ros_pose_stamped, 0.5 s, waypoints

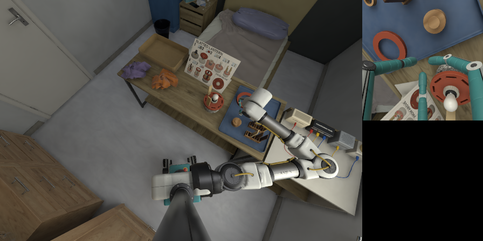R 440 -466 1008, 28 -18 -94, 14 98 -15, 24, tips 0 -18 200, 16 9 199, -16 9 200. Base. Camera 72 -16 1834, 36 -3 -93, -10 -100 -1
pose: {position: {x: 0.4404, y: -0.4656, z: 1.0084}, orientation: {x: 0.060, y: 0.984, z: -0.084, w: 0.145}}
gripper: {position: 0.0239}
thumb: {thumb_x: 0.0000, thumb_y: -0.0180, thumb_z: 0.1995}
index: {index_x: 0.0162, index_y: 0.0089, index_z: 0.1995}
middle: {middle_x: -0.0159, middle_y: 0.0095, middle_z: 0.1997}
base: {forward: 0.0000, left: 0.0000, turn_left: 0.000}

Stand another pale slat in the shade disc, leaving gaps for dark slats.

pose: {position: {x: 0.3032, y: -0.5723, z: 0.9669}, orientation: {x: 0.288, y: 0.958, z: -0.012, w: 0.015}}
gripper: {position: 0.0232}
thumb: {thumb_x: 0.0000, thumb_y: -0.0179, thumb_z: 0.1995}
index: {index_x: 0.0163, index_y: 0.0089, index_z: 0.1994}
middle: {middle_x: -0.0159, middle_y: 0.0096, middle_z: 0.1997}
base: {forward: 0.0000, left: 0.0001, turn_left: 0.000}
